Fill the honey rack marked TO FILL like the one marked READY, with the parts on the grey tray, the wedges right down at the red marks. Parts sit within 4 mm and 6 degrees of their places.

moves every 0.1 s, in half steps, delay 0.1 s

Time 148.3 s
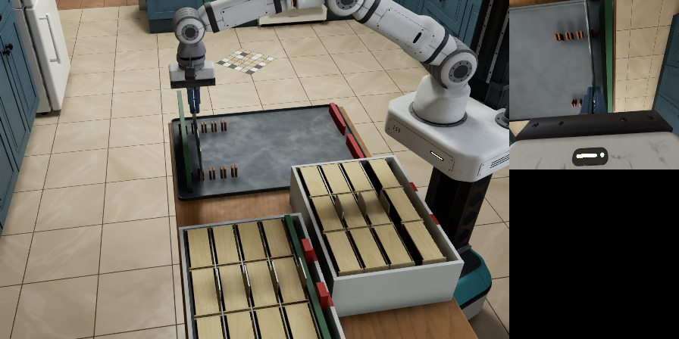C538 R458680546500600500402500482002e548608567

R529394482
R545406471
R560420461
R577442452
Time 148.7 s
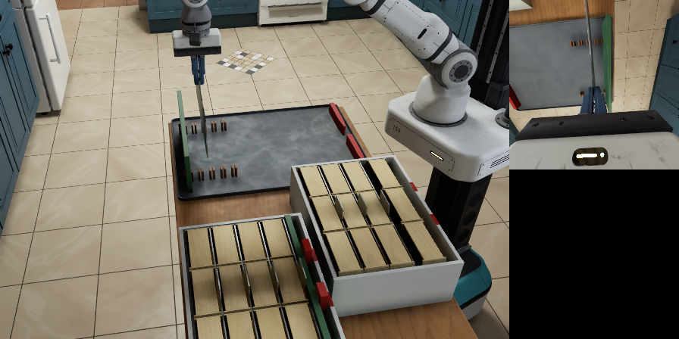C538 R463657543500600500402500482002e554600566

R585462445
R590482441
R593494441
R593498441
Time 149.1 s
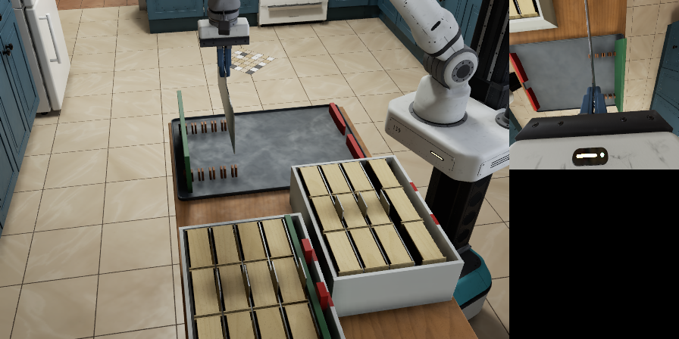C538 R481648531499600500402499482002e569586563

R594498439
R594500439
R593500441
R593498441
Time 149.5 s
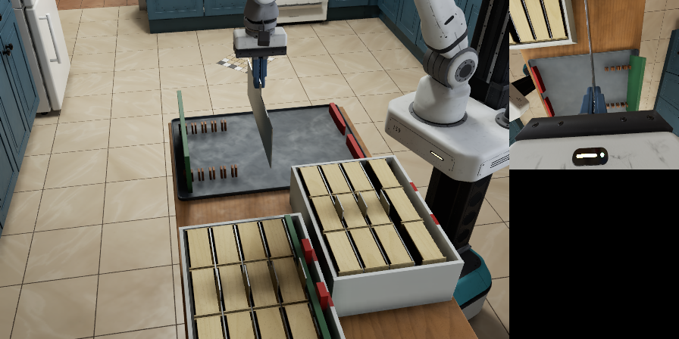C538 R502648518499600500402499483002e584577561

R593498441498500499500
R593498441
R593498441
R594498439
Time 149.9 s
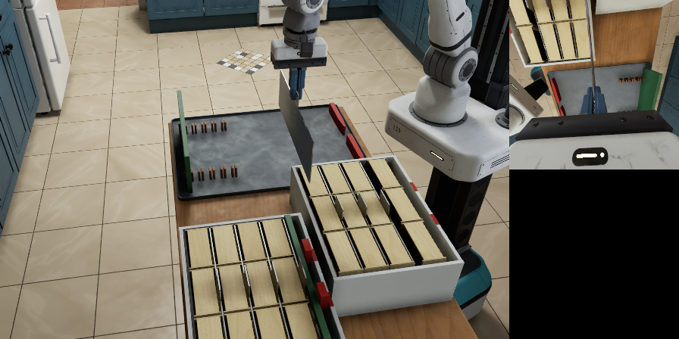C538 R522648505499600500402499483002e597572560

R594500439
R593500441
R591498440
R591498440
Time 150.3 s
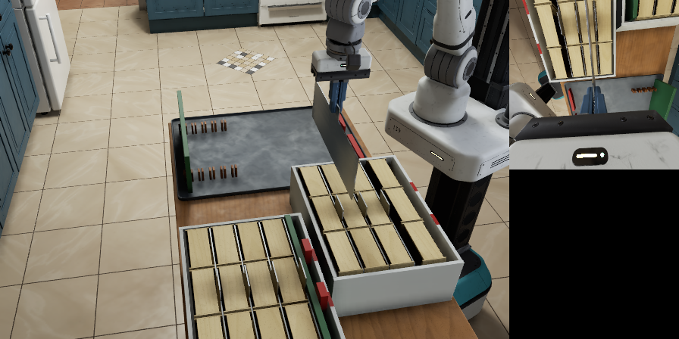C538 R543648492499600500402499483002e606569559

R593500441
R593500441
R592500438
R592504438
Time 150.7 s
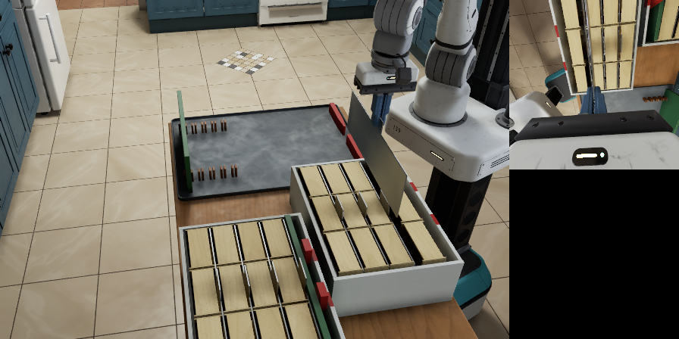C538 R563648480499600500402499483002e612569557

R587512442
R567524456
R545534471
R522530485498500499500
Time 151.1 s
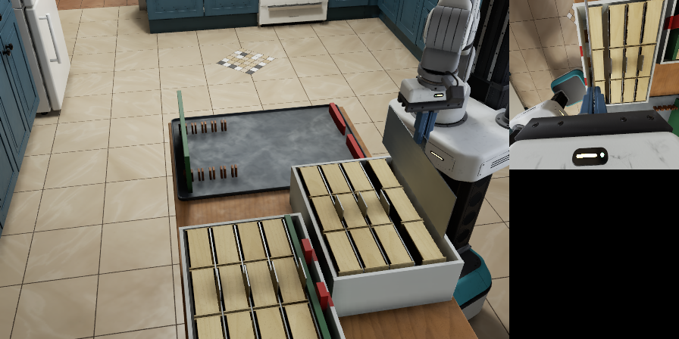C538 R581651468499600500402499483002e616569552

R507516495
R500504500
R497500501
hold
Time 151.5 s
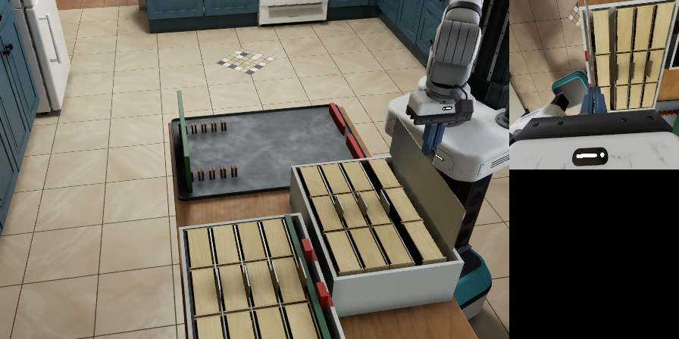C538 R584656466500600499402499483002e616570550

hold
hold
R500512500
R499526502
